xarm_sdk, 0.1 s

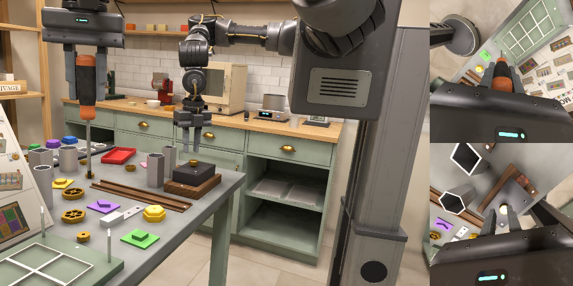R 410 -75 124, 0 0 -100, -76 -65 0, 24. L 459 401 328, 0 0 -100, 93 37 0, 29. Base. Camera 161 867 388, 18 -95 -24, -98 -20 7
right.set_servo_cartesian([410.5, -75.4, 124.0, -179.9, 0.1, -49.7])
right.set_gripper_position(185)
left.set_servo_cartesian([459.4, 400.6, 328.4, -179.9, -0.2, 111.5])
left.set_gripper_position(223)
base.move(0.0, 0.0, 0.0)

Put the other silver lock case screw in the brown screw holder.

right.set_servo_cartesian([395.4, -48.1, 124.8, -179.9, 0.0, -76.0])
left.set_servo_cartesian([459.5, 400.1, 329.3, -180.0, -0.2, 111.5])
left.set_gripper_position(2)
base.move(-0.1, 0.0, 0.0)
